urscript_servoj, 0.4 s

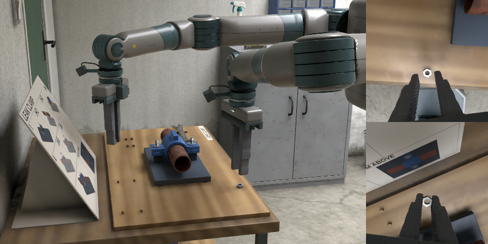R joints 89 16 -93 48 -89 87 -114, 801 -182 893, 0 0 -100, -57 -82 0, 16. L joints 93 24 -102 116 -92 79 100, 505 55 869, 0 -1 -100, 16 -99 1, 29. Torso joints 663. Base. Camera 918 1166 1342, -22 -93 -29, -97 23 -1
servoj([1.5570, 0.2833, -1.6180, 0.8308, -1.5523, 1.5211, -1.9846]) # right
rq_move(223) # right
servoj([1.6291, 0.4270, -1.7810, 2.0194, -1.6109, 1.3746, 1.7471]) # left
rq_move(198) # left
set_torso([0.663])
set_base([0.000, 0.000, 0.0000])

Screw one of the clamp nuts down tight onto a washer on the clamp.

servoj([1.6304, 0.3772, -1.5923, 1.1324, -1.5210, 1.5953, -2.1423]) # right
rq_move(255) # right
set_base([0.000, 0.000, 0.0002])
